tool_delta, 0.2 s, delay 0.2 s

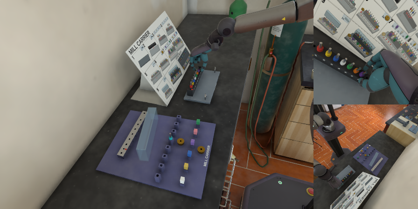R 124 612 889, -2 100 -1, -93 -1 37, 12, tips 16 28 125, 15 66 126, 7 44 67, -10 41 62, -22 40 56. Base. Camera 673, -9 68 73, 99 13 0

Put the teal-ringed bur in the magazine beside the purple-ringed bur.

R501500486500500500499t499500500i500499499m499500504r500499504l500500503 B500500500
